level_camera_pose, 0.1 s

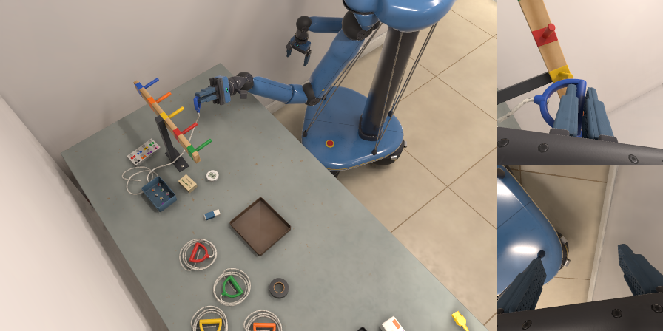R 184 1614 1617, -9 100 -1, -81 -7 59, 94. L -220 1148 977, -67 -37 -64, -7 -83 56, 12. Base. Camera 2191, -4 86 52, 100 4 0
R546904654491600499419493559094 L445787494433463436493417556012 B500500500

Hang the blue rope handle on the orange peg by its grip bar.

R546903654 L442787497436476427482412545000
